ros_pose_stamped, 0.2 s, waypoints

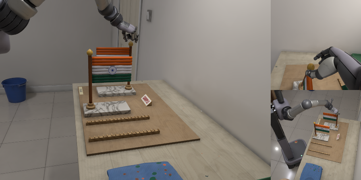R 607 -260 1095, 48 14 -87, 28 -96 0, 24, tips 12 14 105, 13 65 106, 6 37 63, -8 34 55. Base. Camera -284 -854 1257, 79 49 -37, 54 -84 6
pose: {position: {x: 0.6073, y: -0.2603, z: 1.0945}, orientation: {x: -0.956, y: -0.138, z: -0.256, w: 0.035}}
gripper: {position: 0.0241}
thumb: {thumb_x: 0.0125, thumb_y: 0.0141, thumb_z: 0.1050}
index: {index_x: 0.0129, index_y: 0.0649, index_z: 0.1057}
middle: {middle_x: 0.0055, middle_y: 0.0367, middle_z: 0.0625}
ring: {ring_x: -0.0085, ring_y: 0.0337, ring_z: 0.0551}
base: {forward: 0.0000, left: 0.0000, turn_left: 0.000}

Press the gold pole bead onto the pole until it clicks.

pose: {position: {x: 0.6069, y: -0.2607, z: 1.1196}, orientation: {x: -0.956, y: -0.137, z: -0.256, w: 0.035}}
gripper: {position: 0.0240}
thumb: {thumb_x: 0.0125, thumb_y: 0.0138, thumb_z: 0.1050}
index: {index_x: 0.0130, index_y: 0.0643, index_z: 0.1057}
middle: {middle_x: 0.0055, middle_y: 0.0367, middle_z: 0.0627}
ring: {ring_x: -0.0085, ring_y: 0.0337, ring_z: 0.0552}
base: {forward: -0.0001, left: 0.0001, turn_left: 0.000}
